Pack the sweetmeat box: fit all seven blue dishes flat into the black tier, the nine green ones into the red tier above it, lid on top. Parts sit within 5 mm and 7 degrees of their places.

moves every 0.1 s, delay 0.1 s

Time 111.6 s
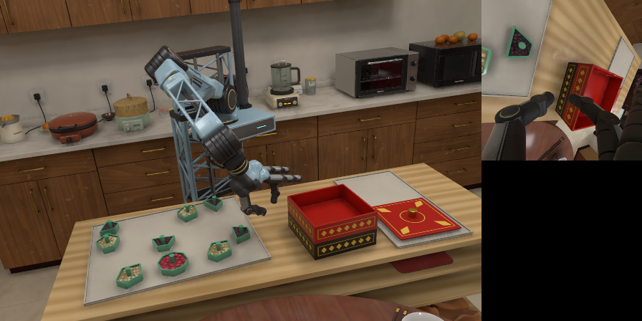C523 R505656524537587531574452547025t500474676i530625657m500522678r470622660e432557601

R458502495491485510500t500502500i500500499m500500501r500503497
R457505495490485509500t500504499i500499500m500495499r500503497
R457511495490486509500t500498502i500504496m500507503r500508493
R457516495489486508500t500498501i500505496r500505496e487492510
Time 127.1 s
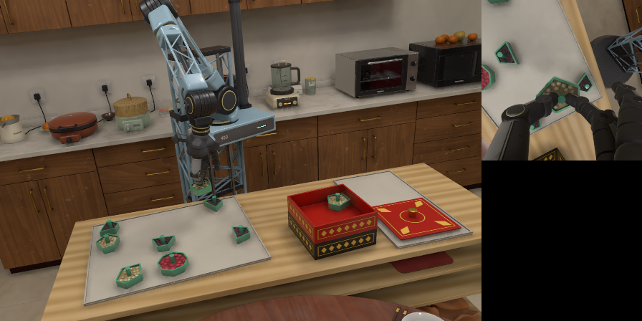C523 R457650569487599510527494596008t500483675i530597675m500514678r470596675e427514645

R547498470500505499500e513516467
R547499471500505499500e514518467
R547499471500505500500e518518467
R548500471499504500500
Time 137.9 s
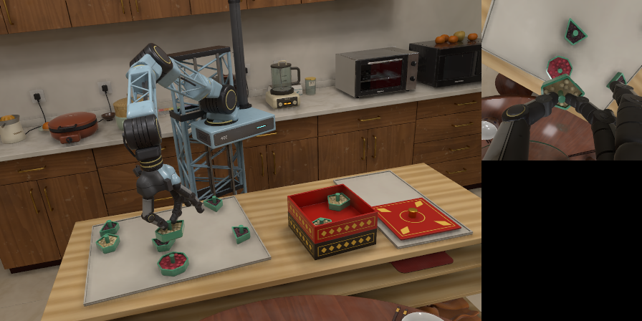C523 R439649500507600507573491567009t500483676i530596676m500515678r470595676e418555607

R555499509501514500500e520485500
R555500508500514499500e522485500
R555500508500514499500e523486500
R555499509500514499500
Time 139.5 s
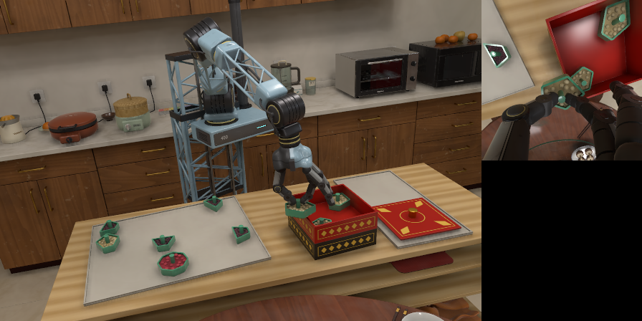C523 R534649518509600500599491487009t500483676i530596676m500515678r470595676e467538608

R555500509499514500500
R555500508499514500500
R555500508500514500500
R552500508500513500500e533508500
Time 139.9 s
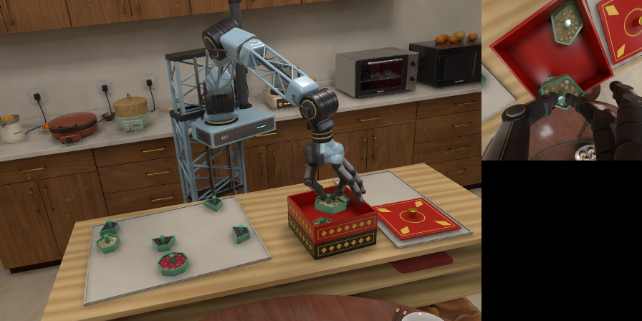C523 R558649522509600498594491466009t500483676i530596676m500515678r470595676e483539609

R548501508499512500500
R537504506500509499500
R525507504500506499500
R511506502
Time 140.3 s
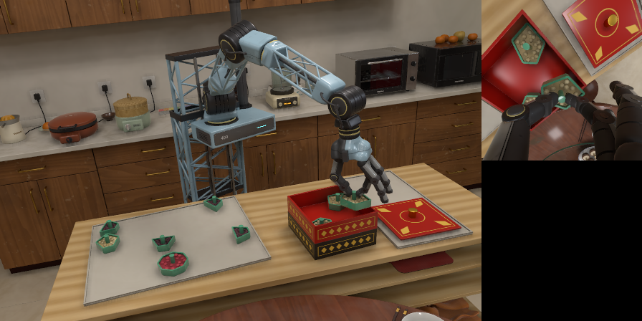C523 R577652526508600496586491451009t500483676i530596676m500515678r470595676e498544609

R503501501499501500500
hold
hold
R499508499
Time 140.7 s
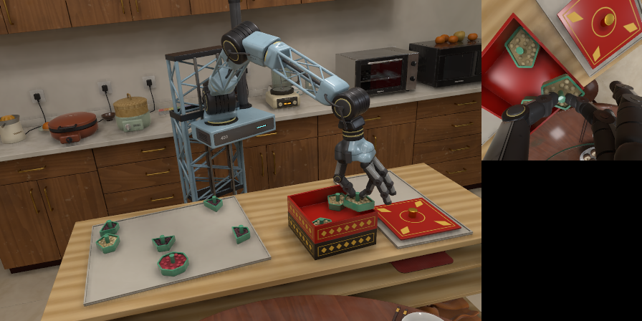C523 R578652526508600496586491450009t500483676i530596676m500515678r470595676e499544609

R499516499500500499500
R499521499
R499521500
R500518500
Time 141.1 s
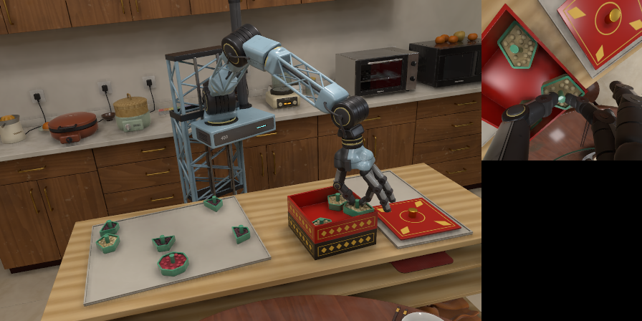C523 R577659525509600496586490450009t500483676i530596676m500515678r470595676e499546608

R500515500
R500514500
R500513500
R500508500
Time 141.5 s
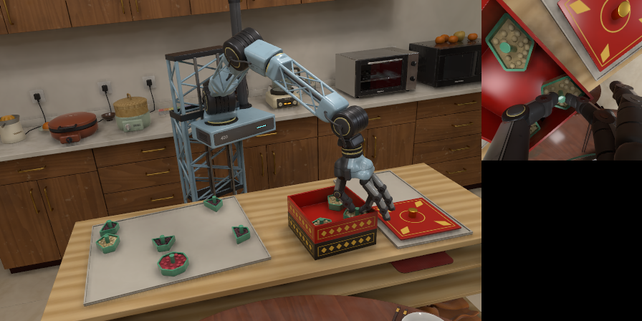C523 R578666525509600496586490450009t500483676i530596676m500515678r470595676e500549606

hold
hold
Rt500504498m500494498
R500498500t500500499m500499500
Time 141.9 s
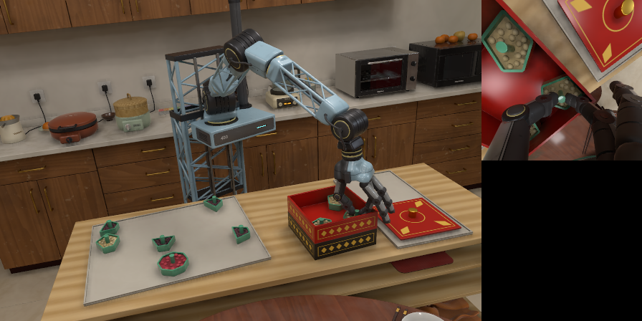C523 R578667525509600496586490450009t500483676i530596676m500514678r470595676e500550606

R500497500t500499500m500501500
R500494500
R500486500t500499500m500501499
R497478501t500499500
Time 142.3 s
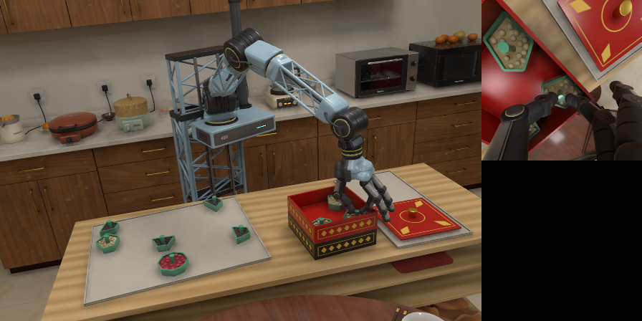C523 R578666525509600496586490450012t500481676i530596676m500516678r470595676e500549606

R482478503500501500500t500496500i500505497m500504500r500505497
R465483504500503501500i500517491m500504501r500517491
R451489504501505501500i500522487m500504501r500520489e469478509
R447494506501505500500i500519487r500519488
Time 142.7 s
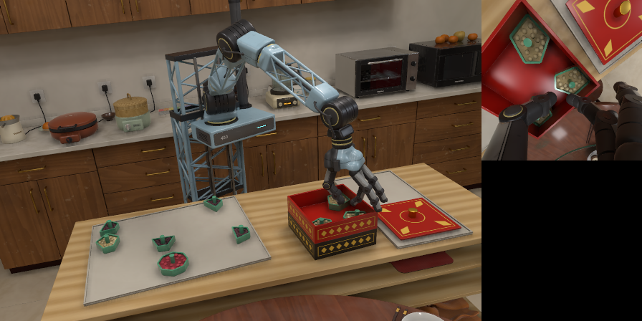C523 R567657526508600495584490447018t500478676i530607671m500519678r470605671e495542609

R445497506501505500500i500512490r500512491
R445498506501505500500i500508493
R445499506501505501500i500509492r500505496
R444500506501506501500r500505496
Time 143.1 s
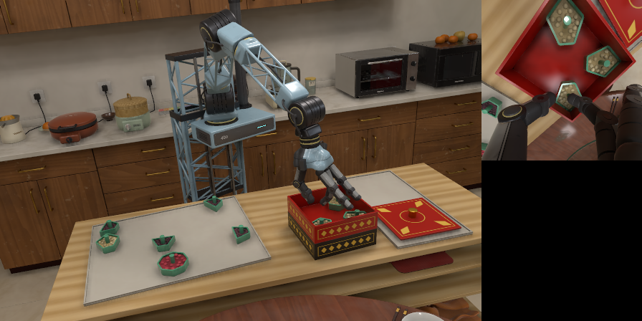C523 R544656528508600495580490441020t500477676i530619662m500521678r470618663e481533614

R445500506500506501500i500505496r500505496
R445500506500505501500i500504497r500505496
R445499505501505500500i500502498
R445499506501505500500
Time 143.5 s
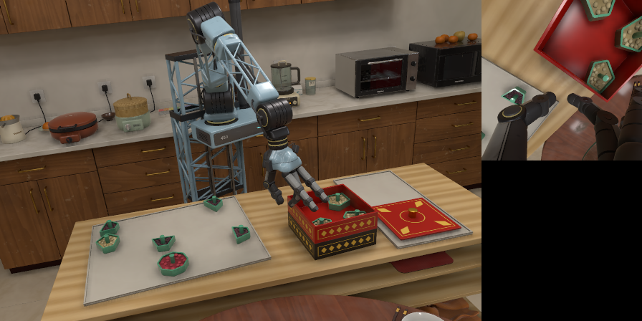C523 R519656530507600494575491435020t500477676i530625657m500521678r470623658e469526619

R445500505501505501500r500502498e473492511
R445500506501505501500i500502498
R445500506501505501500
R445499506500505501500
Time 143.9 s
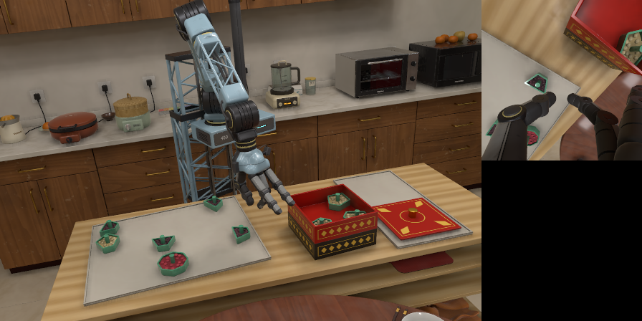C523 R495656531506600494570492429020t500477676i530623659m500521678r470623659e457522623

R445500506500505500500
R444500506501506500500
R444500506501506501500
R445500506500505501500
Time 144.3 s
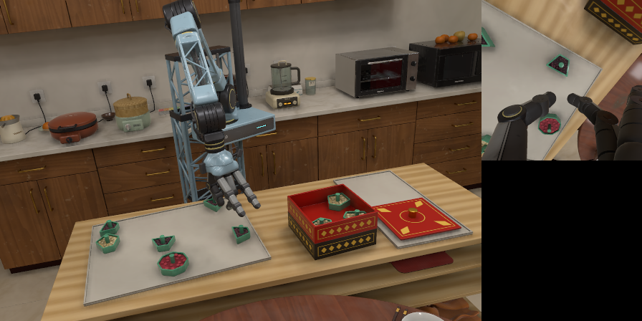C523 R471656533505600494564492423020t500477676i530623659m500521678r470623659e448519628

R445500506500505500500
R445500506501505500500
R445500505501505501500e477502507
R445500505500505501500
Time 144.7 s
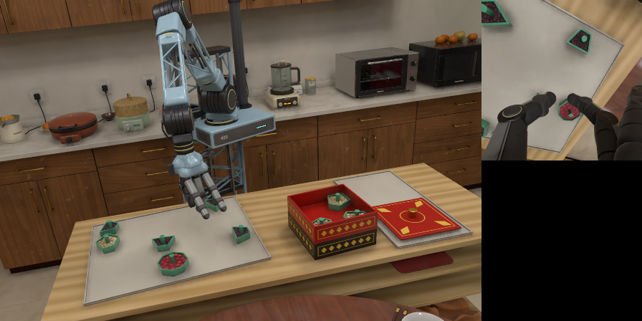C523 R447656535505600494558493419020t500477676i530623659m500521678r470623659e438519632

R444500506500505501500
R445500506500506500500
R446499506500506500500
R444499506501505501500
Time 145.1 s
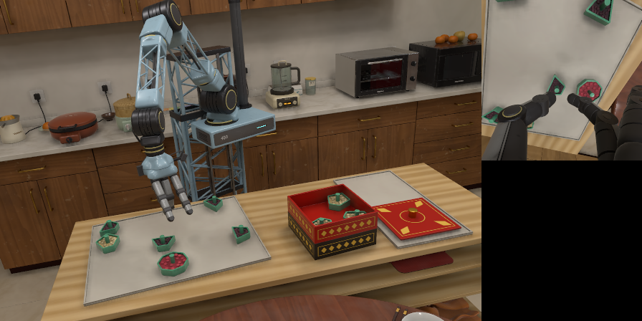C523 R423656537504600494551493414020t500477676i530623659m500521678r470623659e428520635

R445500506501505501500
R445502505500505501500
R445505506500505500500
R446508506500505500500
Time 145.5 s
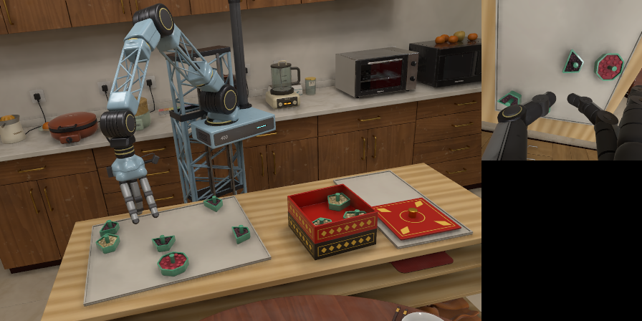C523 R399656538503600494545494411020t500477676i530623659m500521678r470623659e420523636

R447514506500505501500e475515500
R451520506500505501500e474519497
R459528505500504501500
R469534503500503501500
